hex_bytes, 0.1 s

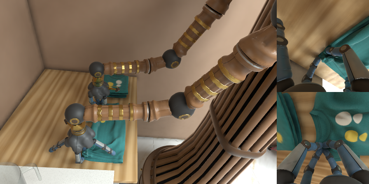R -151 794 829, 1 98 17, -73 12 -67, 4, tips 0 -13 176, 13 -2 175, -2 11 175, -14 2 176. L -175 808 478, 2 100 1, 0 -1 100, 34, tips 0 27 177, 146 0 158, 0 -26 178, -145 0 158. Camera 827, 7 63 77, 99 -12 0

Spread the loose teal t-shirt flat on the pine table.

7FD7FD802800800800FFF8008008008008008008008008008008008008007FF800800800800F208007C57E880080080080084B7E181580080C
